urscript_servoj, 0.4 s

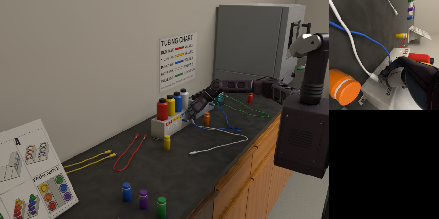R joints 86 54 -93 66 121 -47 -109, 635 -298 55, 64 -13 -75, -1 98 -17, 0, tips 14 39 104, 20 45 106, 5 39 104, -8 35 52, -18 33 47. Torso joints 704. Base. Camera -102 1035 653, 53 -77 -35, -83 -56 1
servoj([1.5027, 0.9390, -1.6261, 1.1515, 2.1056, -0.8240, -1.8959])
rq_move(255)
set_thumb([0.014, 0.039, 0.104])
set_index([0.020, 0.045, 0.106])
set_middle([0.005, 0.039, 0.104])
set_ring([-0.008, 0.035, 0.052])
set_little([-0.018, 0.033, 0.047])
set_torso([0.704])
set_base([0.000, 0.000, 0.0000])

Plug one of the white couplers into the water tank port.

servoj([1.5105, 0.9786, -1.6325, 1.2243, 2.0801, -0.8048, -1.8571])
set_thumb([0.013, 0.041, 0.103])
set_index([0.019, 0.041, 0.104])
set_middle([0.005, 0.040, 0.104])
set_base([0.000, 0.000, 0.0001])
